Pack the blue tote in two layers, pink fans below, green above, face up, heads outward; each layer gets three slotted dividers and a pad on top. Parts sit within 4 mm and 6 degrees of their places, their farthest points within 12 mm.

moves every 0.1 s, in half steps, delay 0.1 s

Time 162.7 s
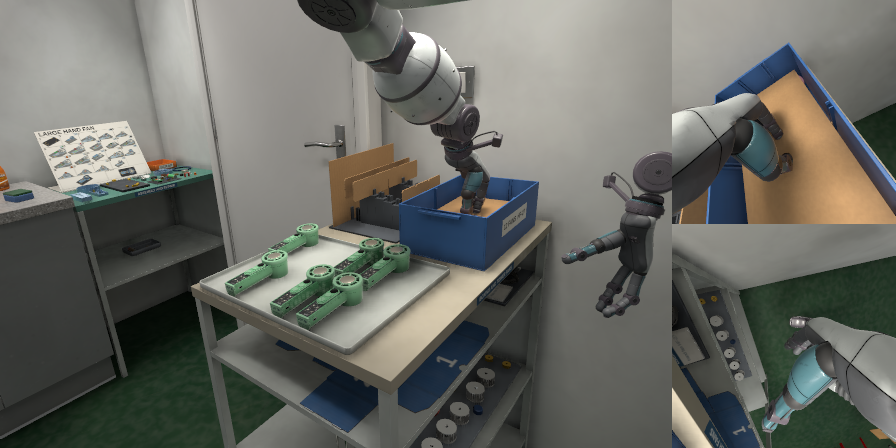C519 R623610452419557490558581491119t521486652i530630654m506630655e733574383 L576587503487598485441480422008t522461651i523419655m509446593e502465422

Lt498514503i499498500m500500499
L500502500t500494500i503516496m500500497
L500496500t501481494i505528490m500501496
Lt501483495i504525492m500500496
Lt500493498i501513496m500500496
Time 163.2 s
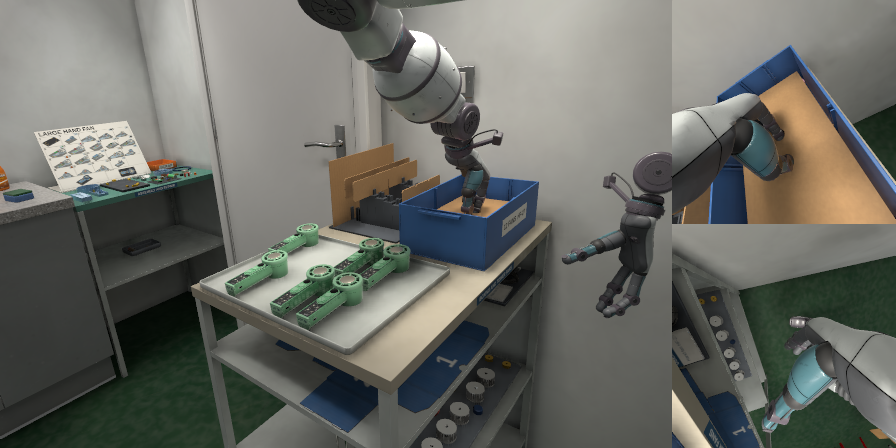C519 R623610452419557490558581491119t521486652i530630654m506630655e733574383 L577586504488598485441481422005t523460651i524423654m509446590e502465422

Lt500500501i500504500m500500496
Lt500503502i500500501m500500496
Lt500504501i500498501m500500496
Lt500505501i499497501m500500496
Lt499505501m500499497
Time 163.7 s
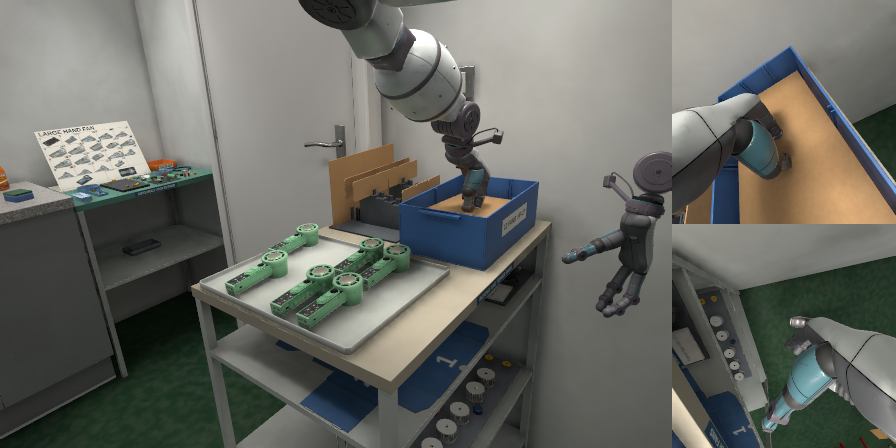C519 R623610452419557490558581491119t521486652i530630654m506630655e733574383 L577585504487598485441480422002t522459652i524427653m509446584e502464422

Lt499506502i499497501m500499500
L500500498t499506501m500500502
L498496499t499507501i499494501m500501503
L498494499t500509501i499491501m500500506
L500494500t499510501i498489500m500500505
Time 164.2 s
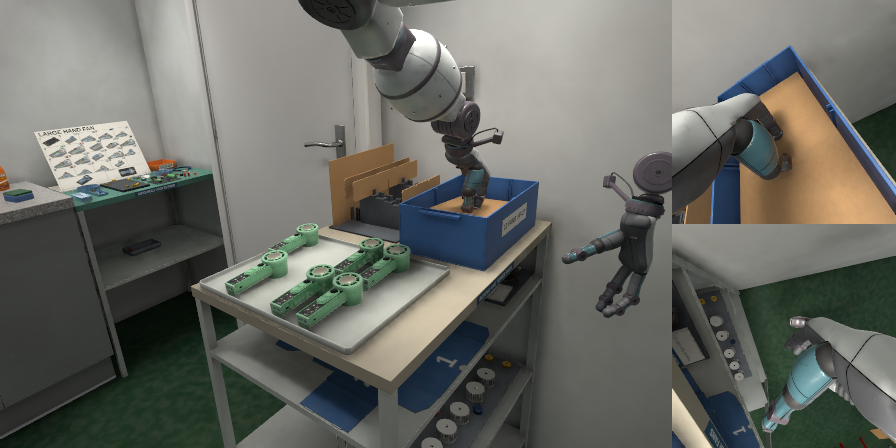C519 R623610452419557490558581491119t521486652i530630654m506630655e733574383 L577585504487598485441480422005t522461652i524425654m509446583e502464422

Li498490501
Lt499513502i498488501m500500503
Lt499516503i498487501m500500503
Lt498519503i498486501
Lt498521503i498484501m500500503
